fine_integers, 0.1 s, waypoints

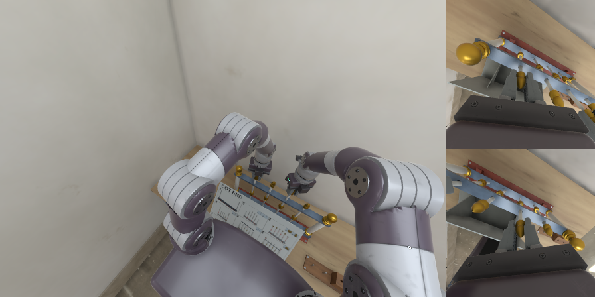R 434 -47 324, 0 -1 -100, 60 -80 0, 19. L 435 121 295, 0 0 -100, 30 -96 1, 20. Base. Camera 10 43 972, 55 36 -76, 55 -84 0
43404,-4745,32426,29784,9862,-99,1944,43546,12079,29491,31015,4683,35,1964,0,0,0

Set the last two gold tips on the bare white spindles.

43263,-4819,31655,29854,9810,23,20,43353,12102,28764,31025,4709,171,31,83,36,7
